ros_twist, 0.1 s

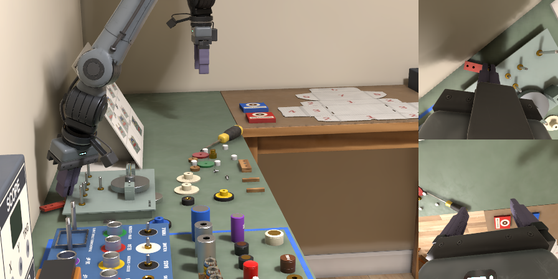R 138 -223 180, 1 3 -100, 6 -100 -3, 94. L 473 408 39, 30 -27 -92, -73 -68 -4, 5. Base. Camera 267 1793 526, -7 -96 -27, -100 8 -2

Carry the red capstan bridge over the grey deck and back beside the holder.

right_twist: {linear: {x: 0.000, y: 0.000, z: 0.000}, angular: {x: 0.00, y: 0.00, z: 0.00}}
right_gripper: {position: 0.094}
left_twist: {linear: {x: 0.008, y: 0.030, z: -0.001}, angular: {x: 0.01, y: 0.00, z: 0.52}}
left_gripper: {position: 0.000}
cmd_vel: {linear: {x: 0.000, y: 0.000}, angular: {z: 0.00}}
